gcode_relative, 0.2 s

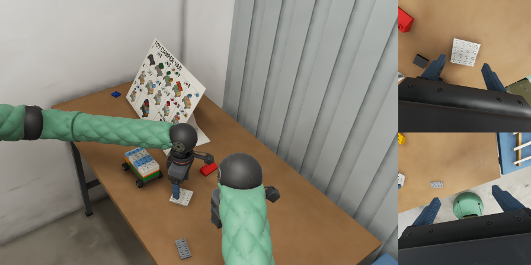R 732 -106 255, 0 0 -100, 0 -100 0, 110. L 779 237 59, -1 0 -100, -71 -70 1, 77. Base. Camera 407 -499 993, 38 66 -65, 89 -46 5

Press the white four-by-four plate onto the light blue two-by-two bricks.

T1 G91 G1 X-0.3 Y0.3 Z0.3
T2 G91 G1 X0.4 Y-0.7 Z-2.5
